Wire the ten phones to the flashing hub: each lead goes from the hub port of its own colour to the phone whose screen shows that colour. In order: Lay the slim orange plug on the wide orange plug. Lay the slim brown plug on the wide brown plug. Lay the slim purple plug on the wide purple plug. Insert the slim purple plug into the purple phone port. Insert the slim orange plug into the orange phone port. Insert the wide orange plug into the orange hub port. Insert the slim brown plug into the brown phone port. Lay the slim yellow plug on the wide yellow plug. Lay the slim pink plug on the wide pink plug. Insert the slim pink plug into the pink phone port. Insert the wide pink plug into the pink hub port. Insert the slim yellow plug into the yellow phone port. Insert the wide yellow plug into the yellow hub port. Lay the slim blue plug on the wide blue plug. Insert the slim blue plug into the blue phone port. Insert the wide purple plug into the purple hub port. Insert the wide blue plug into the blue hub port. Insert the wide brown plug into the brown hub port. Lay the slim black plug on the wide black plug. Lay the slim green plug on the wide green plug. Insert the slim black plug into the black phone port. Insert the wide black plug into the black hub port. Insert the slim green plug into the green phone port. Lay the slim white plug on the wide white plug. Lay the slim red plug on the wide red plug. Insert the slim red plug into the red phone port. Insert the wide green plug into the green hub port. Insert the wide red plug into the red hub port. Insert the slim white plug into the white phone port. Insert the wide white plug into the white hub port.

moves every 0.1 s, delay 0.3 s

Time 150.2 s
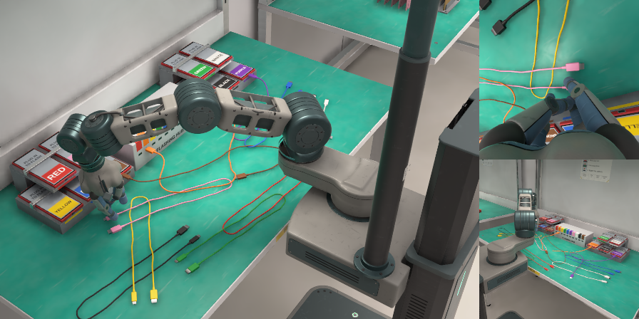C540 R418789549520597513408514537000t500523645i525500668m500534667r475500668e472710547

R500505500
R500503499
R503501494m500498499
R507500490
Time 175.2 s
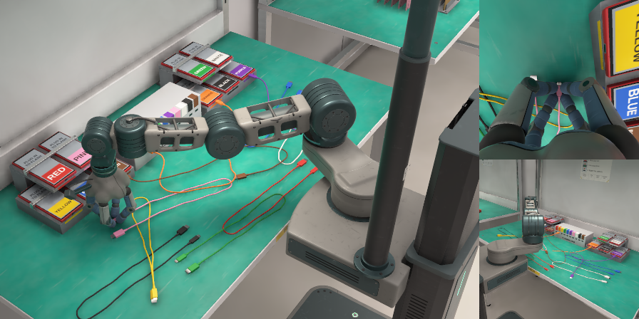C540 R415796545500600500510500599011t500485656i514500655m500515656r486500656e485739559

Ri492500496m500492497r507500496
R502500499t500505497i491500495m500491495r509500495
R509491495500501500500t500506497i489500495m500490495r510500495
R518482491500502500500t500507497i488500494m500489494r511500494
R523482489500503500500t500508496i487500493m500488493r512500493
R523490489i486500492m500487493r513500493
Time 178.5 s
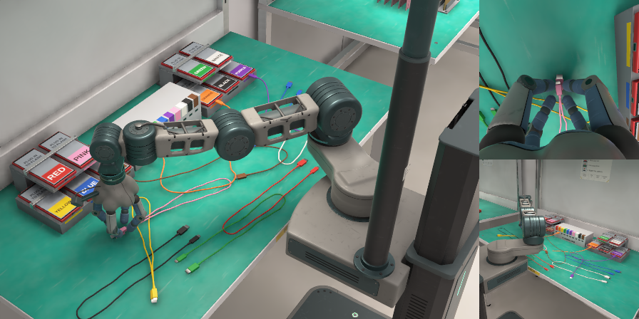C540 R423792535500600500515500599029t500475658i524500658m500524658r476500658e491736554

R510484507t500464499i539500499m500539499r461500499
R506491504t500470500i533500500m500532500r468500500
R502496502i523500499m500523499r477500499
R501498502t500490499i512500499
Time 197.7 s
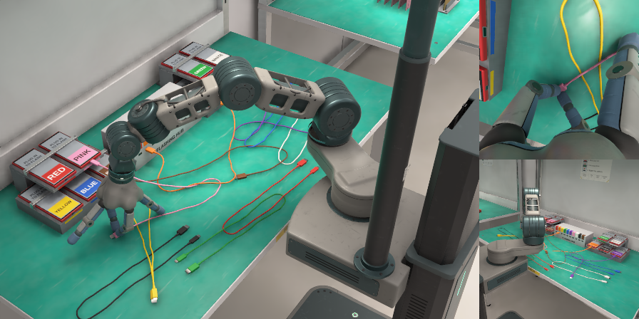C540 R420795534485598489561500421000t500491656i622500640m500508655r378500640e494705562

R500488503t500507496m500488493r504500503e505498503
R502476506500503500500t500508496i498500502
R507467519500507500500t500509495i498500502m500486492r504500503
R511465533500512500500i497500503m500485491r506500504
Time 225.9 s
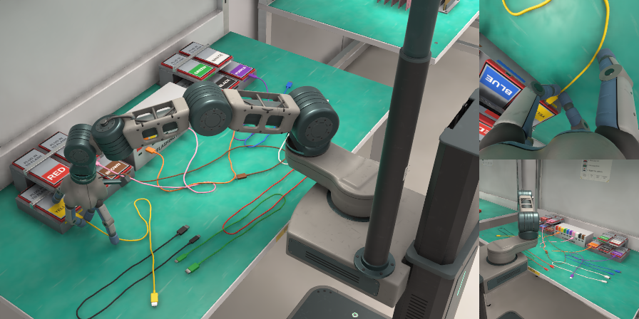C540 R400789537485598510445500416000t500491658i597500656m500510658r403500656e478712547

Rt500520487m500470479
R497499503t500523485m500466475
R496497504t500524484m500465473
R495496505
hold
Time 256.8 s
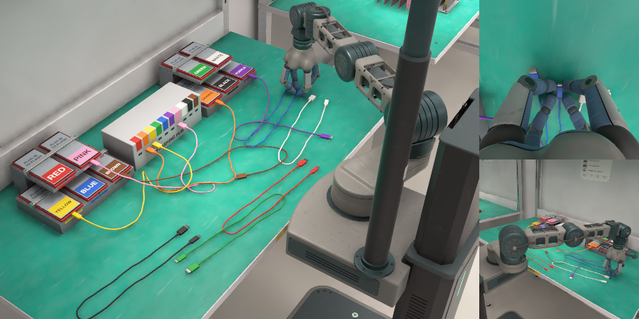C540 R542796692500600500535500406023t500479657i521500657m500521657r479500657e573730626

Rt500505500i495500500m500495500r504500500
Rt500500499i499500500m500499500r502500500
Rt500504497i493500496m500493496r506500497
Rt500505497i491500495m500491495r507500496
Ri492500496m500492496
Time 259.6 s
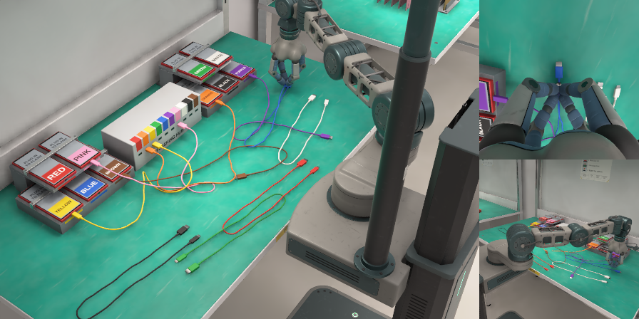C540 R532789695500600500542500409007t500487655i513500655m500513655r485500656e567733633

R503504507
R502504505
hold
hold
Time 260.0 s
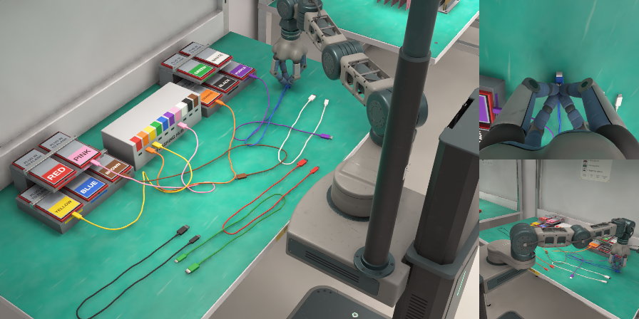C540 R534792699500600500542500409007t500487655i513500655m500513655r485500656e566735636

hold
hold
hold
Rt500504498i492500495m500492495r509500495
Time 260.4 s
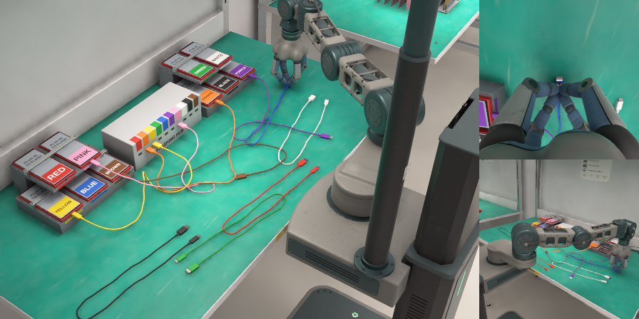C540 R534793701500600500542500409007t500487655i513500655m500513655r485500656e565736637

Rt500497501i502500500m500501500r501500500
Rt500492502i508500502m500508502r494500502
Rt500491503i510500503m500510503r493500502
Rt500494501m500508502
R500498499t500494501i508500501m500508501r493500501
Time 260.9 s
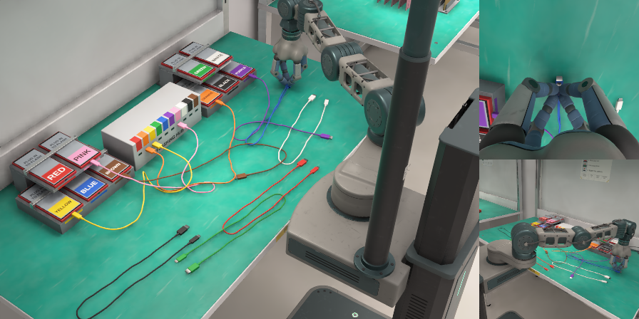C540 R534793701500600500542500409007t500487655i513500655m500513655r485500656e565737637

R498489496t500484500i517500500m500517500r483500500e503488501
R497479492t500473500i527500500m500527500r473500500
R496476488t500466500i535500500m500535500r465500500
R494478486t500464500i538500500m500538500r462500500
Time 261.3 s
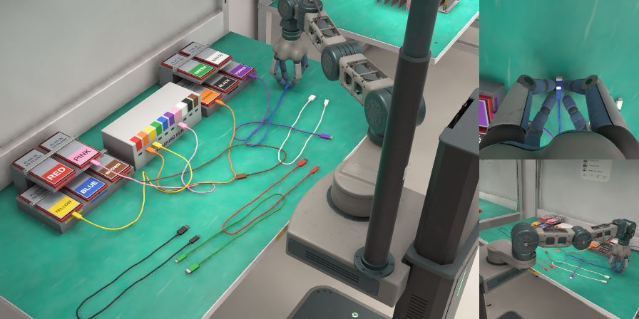C540 R534792700500600500542500409030t500476658i524500658m500524658r476500658e565736637

R495484489t500464499i539500499m500539499r461500499e502482498
R497491493t500470500i532500500m500532500r467500500
R499497497i523500499m500523499r477500499
Rt500490499
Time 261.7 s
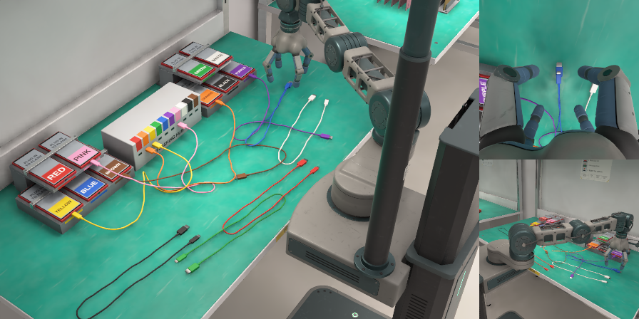C540 R532784696500600500542500409100t500439658i558500658m500558659r442500659e567728635

R500499499
hold
R500500500
hold
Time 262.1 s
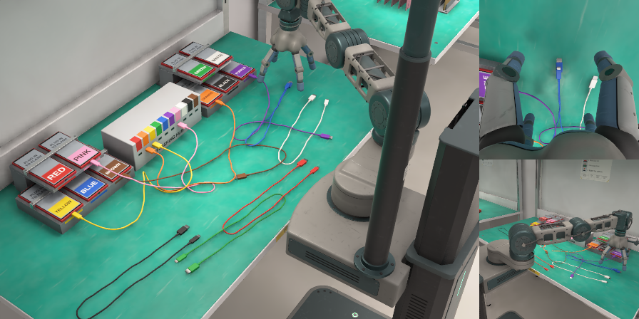C540 R532781694500600500542500409160t500408658i593500658m500593658r407500658e567725635

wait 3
Ri505500498r495500498
Ri515500493r485500492
Ri522500487r479500488
Ri519500488r485500491
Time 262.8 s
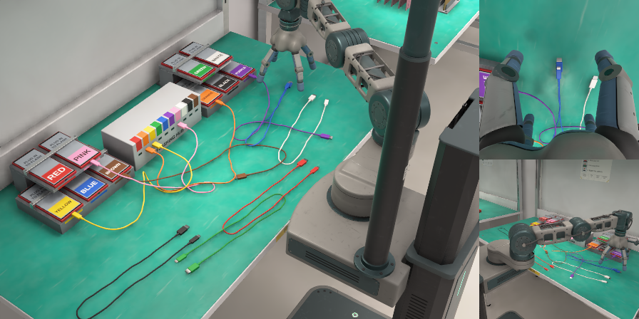C540 R532781694500600500542500409160t500407657i594500657m500594658r407500658e567725635

Ri514500490r484500488
Ri511500491r487500490
hold
hold
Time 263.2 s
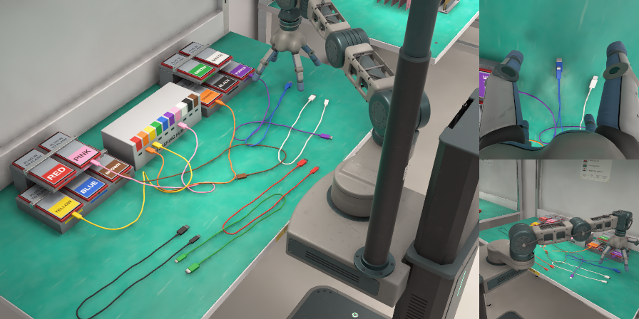C540 R532781694500600500542500409160t500407657i613500647m500594658r389500648e567725635

R500499500500503500500t500506500m500494500
R500499500500505500500t500512500m500488500
R500499500500506500500t500512500m500489500
R500499501500507500500t500511500m500490500
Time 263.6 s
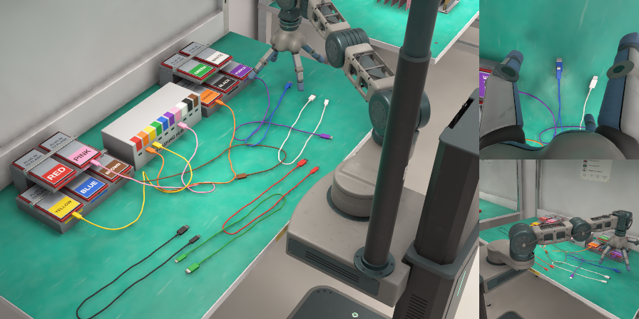C540 R532781694500600500542500409160t500407657i623500639m500594658r376500638e567725635

R500499501500509501500t500511500m500490500
R500498501500509501500t500511500m500490500
R501498501500510501500t500511500m500490500
R500498501500512501500t500511500m500490500
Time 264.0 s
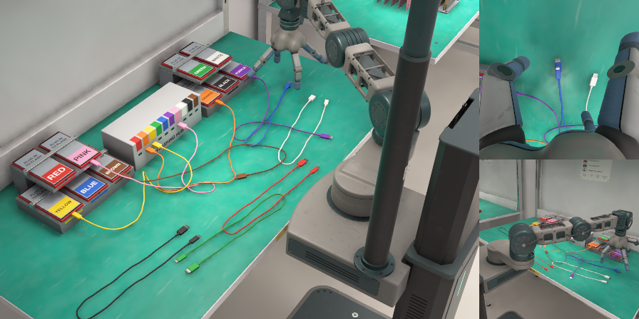C540 R532781694500600500535500406144t500419658i624500639m500582658r376500638e567724635

R500498501500514501500t500511500m500490500
R501497501500514500500t500511500m500490500
R501498501500514500500t500512500m500490500
R501498502500515501500t500512500m500489500
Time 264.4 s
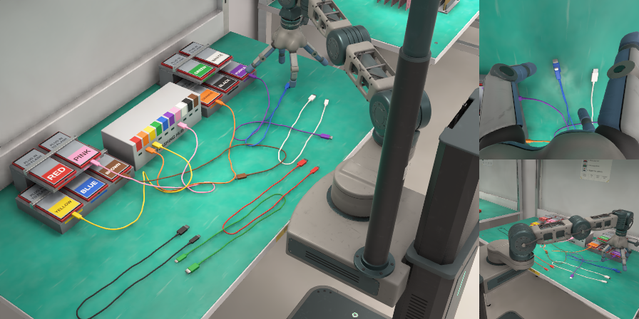C540 R532780695499600500521500402118t500433658i624500638m500571658r376500638e568722634

R501498502500515501500t500512500m500489500
R501497501500515501500t500513500m500488500
R500498501500515501500t500513499m500487499
R500498501500514501500t500513499m500487499
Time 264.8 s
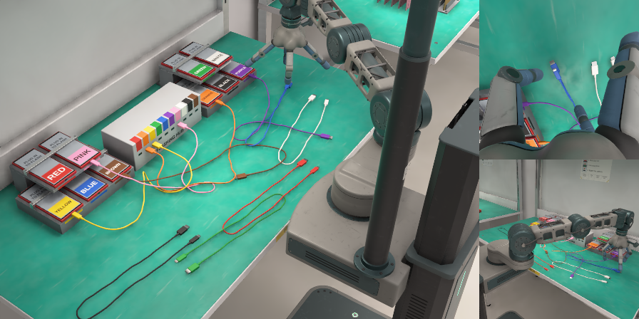C540 R532779695498600500499500400091t500448658i624500638m500559658r376500638e568720633

R500499502500514501500t500512500m500487500
R500499502501515501500t500511500m500488500
R501499501501515501500t500504500m500488500
R501499501501514501500t500505500m500487500
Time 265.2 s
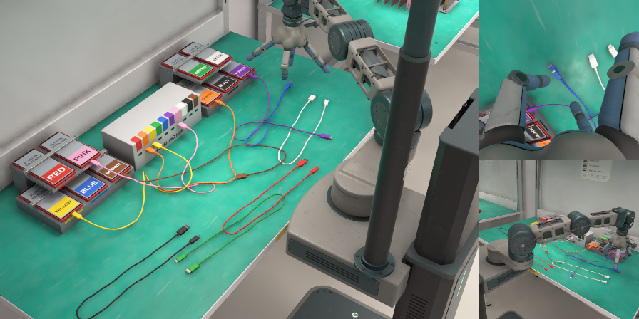C540 R532778696496600501475500403057t500467657i624500638m500542658r376500638e568717633

R501500501500514500500t500503499m500496498
R500500501500515500500t500509497i498500502m500492496r503500502
R499499501501515501500t500501500i500500499m500497499r501500500
R500499501501515501500t500503499i499500501m500491498r503500502
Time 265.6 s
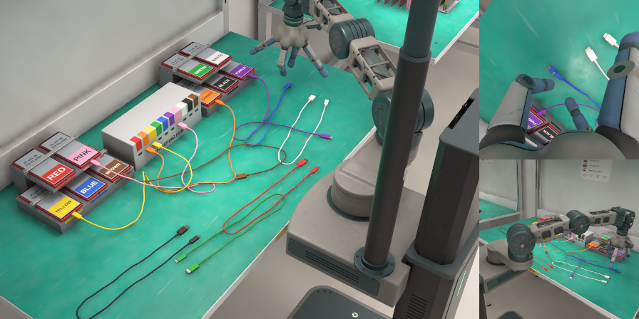C540 R533778697495600503454500411032t500476657i624500638m500528658r376500638e569716631

R501500502500514501500t500506497i496500504m500487495r505500504
R500501502500514500500t500498501i501500499m500501502r498500499
R501500501501515500500t500499501i501500499m500502501r498500499
R500499501501515500500t500494503i503500497m500508504r496500497
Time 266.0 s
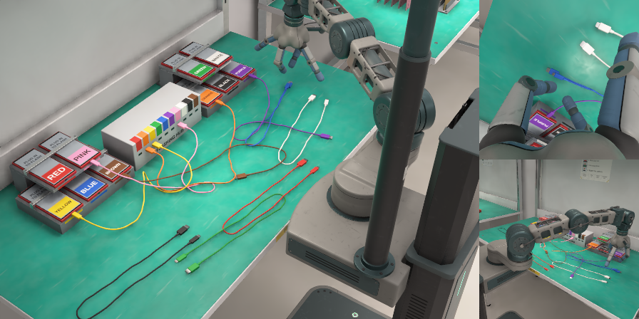C540 R533778697495600504438500422022t500481656i623500639m500522656r378500639e569715630

R501500501501515501500m500504502
R500501502501514501500
R501499501501514500500
R500499501501515500500
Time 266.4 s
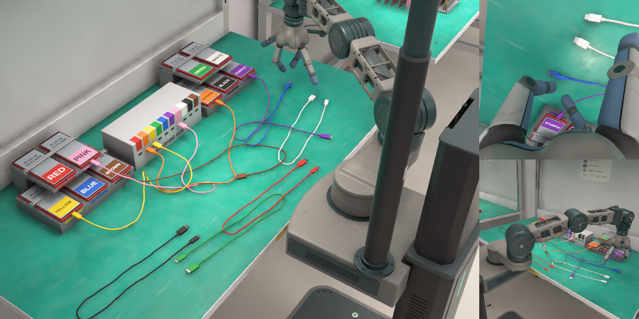C540 R533778698495600506422500438018t500482656i623500639m500518655r377500639e568714629

R500500501501515500500
R500500501501515500500
R500500501501515500500
R500500501501514500500
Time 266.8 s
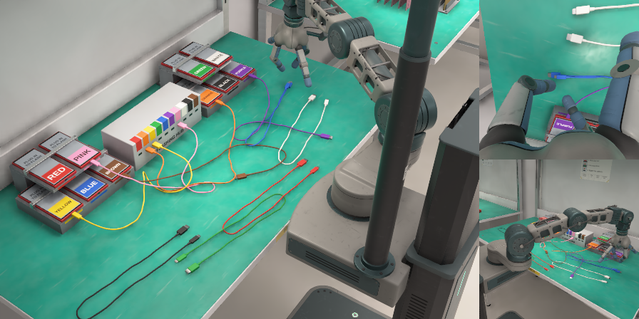C540 R533778699496600508409500459024t500478657i624500638m500522657r376500638e567713628

R501500502501514500500
R500500502501515500500
R500500501501515500500
R500500501501515500500
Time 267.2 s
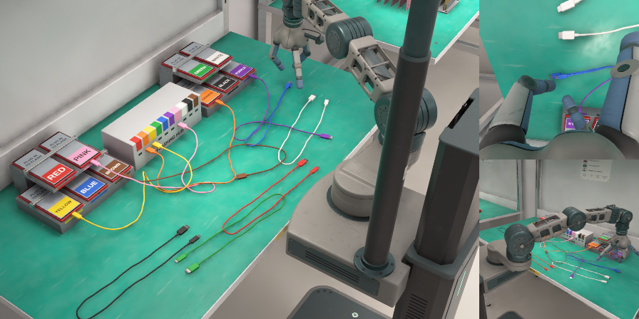C540 R533778699498599510403500477024t500478657i624500638m500522657r376500638e566713627

R501500501501514500500
R500500502501515500500
R500500502501517500500e492503502
R500500501501518499500
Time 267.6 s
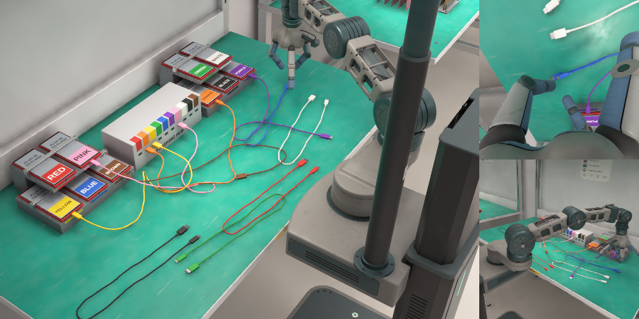C540 R534778700500599512400500499024t500478657i624500638m500522657r376500638e564712627

R500500501500514499500
R500500501500509500500
R500500500500504500500
R501500500
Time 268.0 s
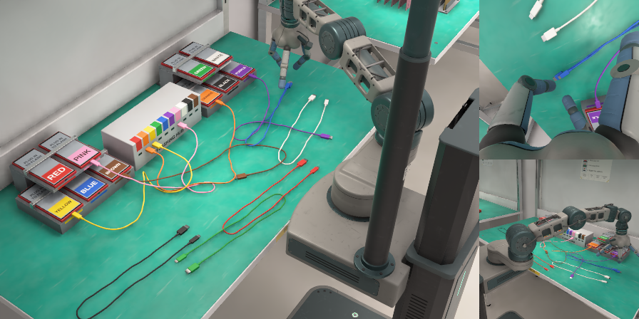C540 R534778701503599513403500526024t500478657i624500638m500522657r376500638e561713627

hold
R500500500500501500500
R500500500
hold
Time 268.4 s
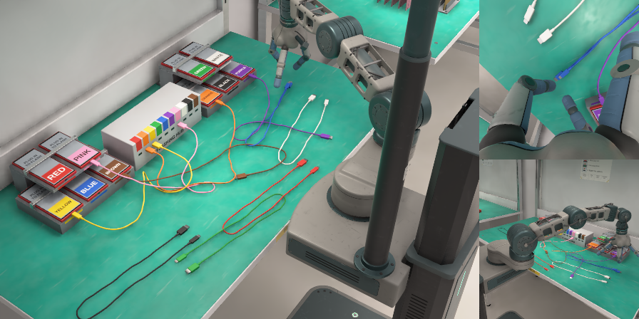C540 R534778701504599513406500534024t500478657i624500638m500522657r376500638e560713628

hold
R498514495500498500500
R497527490501497499500
R496532486501497499500
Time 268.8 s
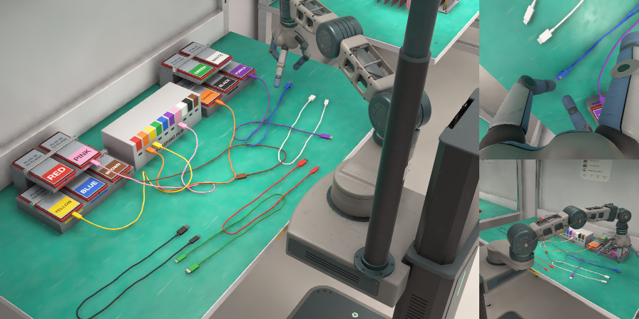C540 R534778701505599513406500535024t500478657i624500638m500522657r376500638e560713628

R495529486500498500500
R496524488e505517491
R498517492e503516494
R499510496e501509498
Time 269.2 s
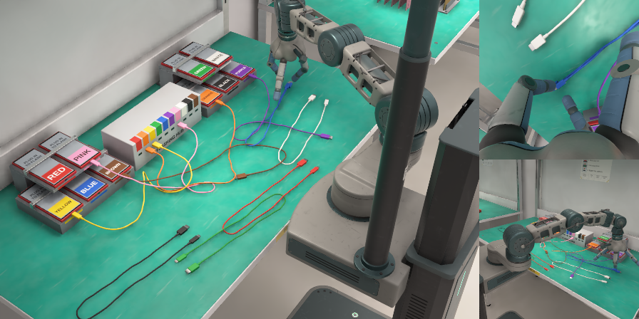C540 R533789697505599514405501532024t500478657i624500638m500522657r376500638e561717625

R499506499
hold
hold
hold
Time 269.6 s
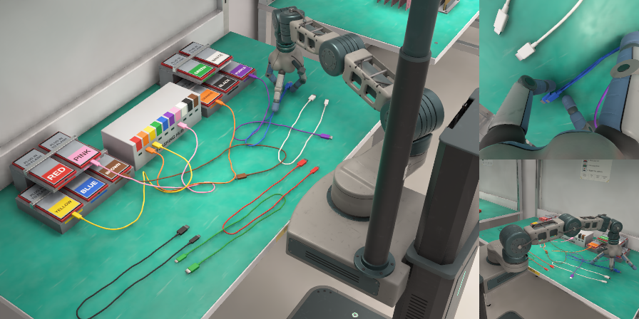C540 R532795694505599513405500531024t500478657i624500638m500522657r376500638e562723623

Rt500505500m500496500
hold
Rt500505500m500496500
Rt500505500m500496500
Rt500505500m500496500
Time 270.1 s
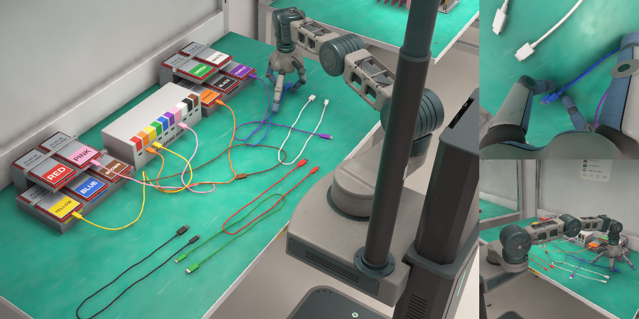C540 R532796694505599513405500531023t500479658i624500638m500521657r376500638e562723623

Rt500506500m500496500
Rt500506500m500495500
Rt500506499m500495500
Rt500507496i499500501m500492496r501500500
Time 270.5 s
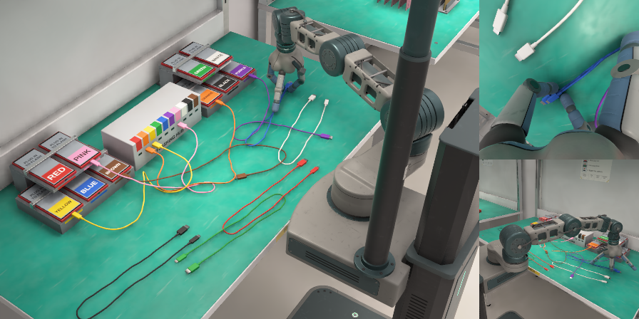C540 R532796694505599513405500531011t500486658i624500638m500516657r376500638e562723623

Rt500516491i495500505m500478487r503500503
Rt500521486i493500506m500469478r507500506
Rt500523485m500466475
Ri493500506r507500505
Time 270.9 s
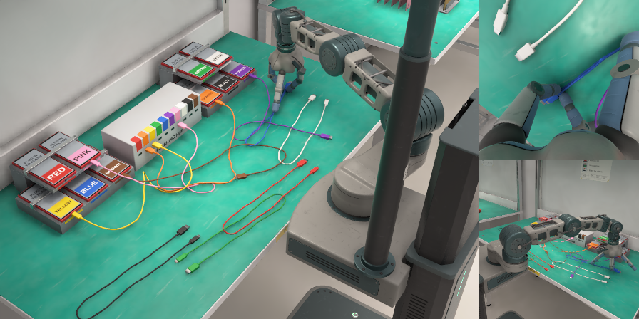C540 R532795694505599513405500531002t500491658i624500638m500513658r376500638e562723623

Ri493500505r507500505
Ri493500505r507500505
Ri493500505r507500505
Ri493500505r507500505
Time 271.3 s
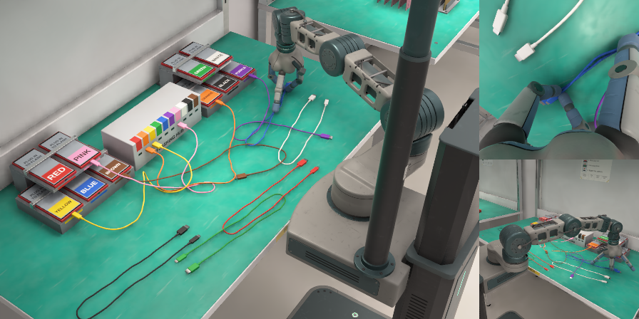C540 R532796694505599513405500531000t500493657i622500640m500511657r383500644e563723623

R500498500r507500504
R501488499i493500505r507500504
R504476497i493500505
R511466487501499500500i493500505r505500503
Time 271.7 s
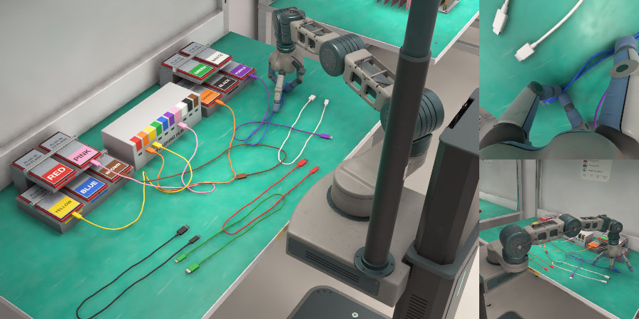C540 R532796694505599513405500531000t500493657i619500642m500511657r391500649e563723623

R514464475500497500500i493500505r504500502
R501473461500494500500i493500504e510481466
R481487452500490500500i493500504
R468497449500488499500i492500504r502500500
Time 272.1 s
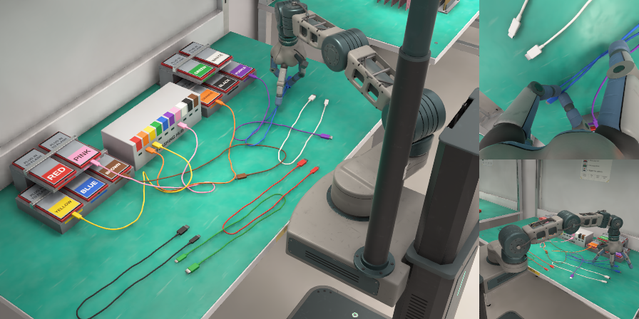C540 R534787692504599514405500531000t500493657i611500648m500511657r398500654e565717620

R466499449500488499500
R466500450499488500500i495500503r501500500e492495466
R465500450499487500500e491493469
R465500450500487500500e490484472
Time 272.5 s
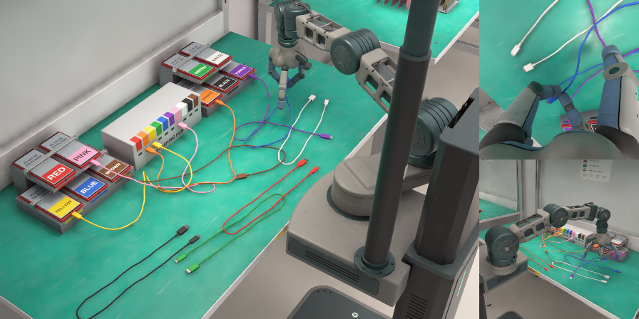C540 R529779673503599515402500518000t500493657i602500653m500511657r402500656e567710604

R465500451500488500500e492473476
R465500451499488500500e493469482
R465500451499488500500e491471486
R465500450500487500500e488474488
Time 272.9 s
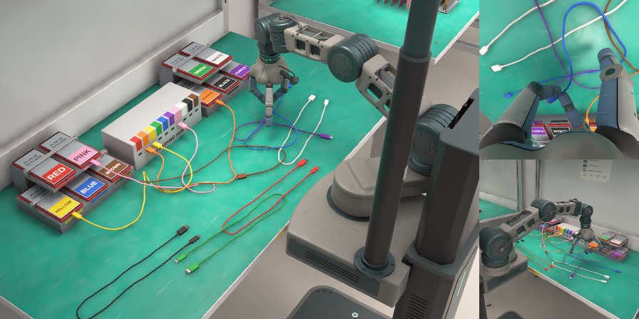C540 R514779651500599516400500500000t500493657i598500656m500511657r403500655e563705590

R466499450500487500500e488476490
R466499451500488500500e485479493
R465500451500488500500e482482494
R465500450500487500500e479484495
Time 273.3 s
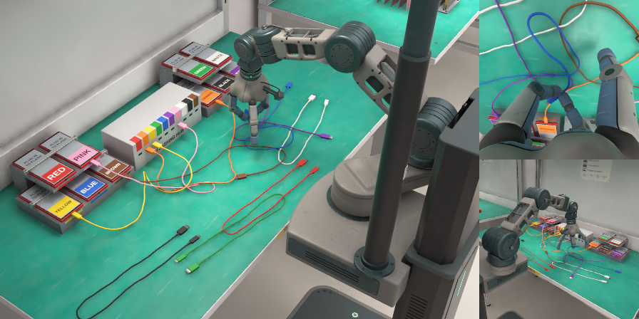C540 R500780630497599516402500481000t500493657i597500656m500511657r403500655e559693583

R465500451499487500500e478489495
R465500451499488500500e477496492
R465500451500488501500e476500489
R465500450500487501500e474502488
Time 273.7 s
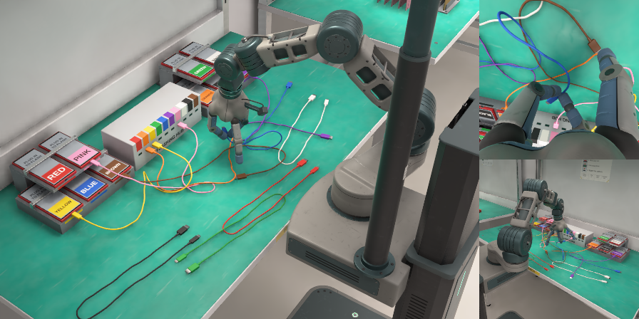C540 R485779608494599516407500464000t500493657i597500656m500511657r403500655e551685580

R465500451500487500500e474507486
R465500451500488500500
R466500450500488501500
R466500451500488501500
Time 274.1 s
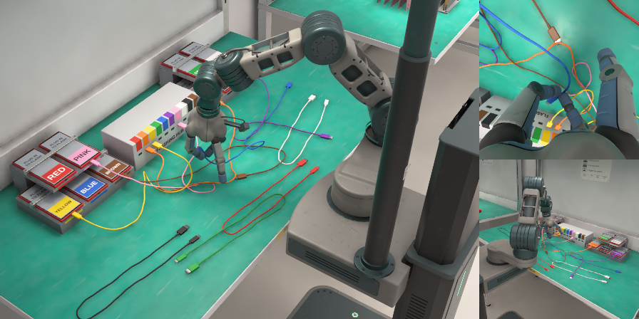C540 R471779587491599514415500447000t500493657i597500656m500511657r403500655e541684575

R466500451500487501500
R465500451500487501500e470514481
R464501452500488501500e467518479
R460505461500489501500e463522481
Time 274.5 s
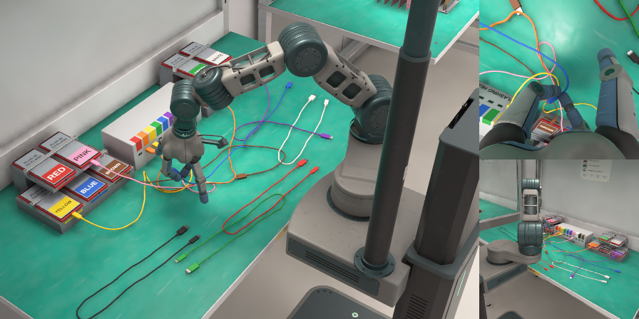C540 R456779566488598513426500433000t500493657i597500656m500511657r403500655e529688568

R457511474500490501500
R458516496
R462518514500498501500
R469514521
